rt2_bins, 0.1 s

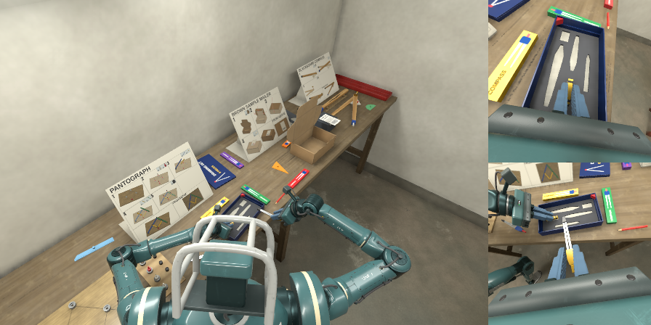R 460 -210 157, 42 51 -75, 78 -62 1, 14. L 526 -20 27, 56 -49 -67, -66 -75 0, 9. Base. Camera -268 -4 1112, 74 -8 -67, -11 -99 0

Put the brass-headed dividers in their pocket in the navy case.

0 128 128 128 128 128 128 233 128 128 128 128 128 128 240 128 128 128
